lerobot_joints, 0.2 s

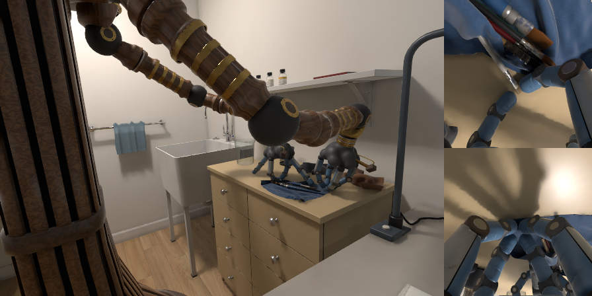R joints 41 40 -58 69 52 -88 -124, 747 -263 169, 0 34 -94, -71 67 24, 12, tips 0 -16 179, 15 0 179, 0 16 179, -16 0 179. L joints 11 59 -94 68 62 -75 75, 687 -64 151, 1 -1 -100, -98 -22 0, 14, tips 0 17 162, 146 0 157, 0 -17 162, -145 0 159. Torso joints 463. Base. Camera 0 -781 494, 48 86 -18, 86 -50 -7
{"right_j1.pos": 41.5, "right_j2.pos": 39.8, "right_j3.pos": -58.1, "right_j4.pos": 68.9, "right_j5.pos": 52.3, "right_j6.pos": -87.9, "right_j7.pos": -123.9, "right_grip.pos": 6, "right_thumb_x.pos": 0.0, "right_thumb_y.pos": -15.5, "right_thumb_z.pos": 179.0, "right_index_x.pos": 15.3, "right_index_y.pos": 0.4, "right_index_z.pos": 179.1, "right_middle_x.pos": 0.2, "right_middle_y.pos": 15.6, "right_middle_z.pos": 178.7, "right_ring_x.pos": -16.0, "right_ring_y.pos": 0.1, "right_ring_z.pos": 179.0, "left_j1.pos": 10.9, "left_j2.pos": 59.3, "left_j3.pos": -94.1, "left_j4.pos": 68.3, "left_j5.pos": 62.0, "left_j6.pos": -74.9, "left_j7.pos": 75.0, "left_grip.pos": 7, "left_thumb_x.pos": 0.0, "left_thumb_y.pos": 16.5, "left_thumb_z.pos": 162.4, "left_index_x.pos": 146.1, "left_index_y.pos": -0.1, "left_index_z.pos": 157.5, "left_middle_x.pos": 0.1, "left_middle_y.pos": -16.6, "left_middle_z.pos": 162.3, "left_ring_x.pos": -144.9, "left_ring_y.pos": -0.4, "left_ring_z.pos": 158.6, "t1.pos": 462.9, "forward.pos": 0.0, "left.pos": 0.0, "turn_left.pos": 0.0}

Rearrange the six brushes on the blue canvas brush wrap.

{"right_j1.pos": 41.3, "right_j2.pos": 39.8, "right_j3.pos": -58.1, "right_j4.pos": 68.4, "right_j5.pos": 52.4, "right_j6.pos": -87.7, "right_j7.pos": -124.1, "right_grip.pos": 9, "right_thumb_x.pos": 0.0, "right_thumb_y.pos": -22.7, "right_thumb_z.pos": 182.6, "right_index_x.pos": 15.2, "right_index_y.pos": 0.4, "right_index_z.pos": 179.1, "right_middle_x.pos": 0.3, "right_middle_y.pos": 15.5, "right_middle_z.pos": 178.7, "right_ring_x.pos": -16.1, "right_ring_y.pos": 0.1, "right_ring_z.pos": 178.7, "left_j1.pos": 10.8, "left_j2.pos": 59.3, "left_j3.pos": -94.1, "left_j4.pos": 68.3, "left_j5.pos": 62.0, "left_j6.pos": -74.9, "left_j7.pos": 74.9, "left_grip.pos": 7, "left_thumb_x.pos": 0.0, "left_thumb_y.pos": 16.5, "left_thumb_z.pos": 162.5, "left_index_x.pos": 146.4, "left_index_y.pos": -0.1, "left_index_z.pos": 157.2, "left_middle_x.pos": 0.1, "left_middle_y.pos": -16.9, "left_middle_z.pos": 162.6, "left_ring_x.pos": -146.5, "left_ring_y.pos": -0.3, "left_ring_z.pos": 157.8, "t1.pos": 462.7, "forward.pos": 0.2, "left.pos": -0.1, "turn_left.pos": 0.0}
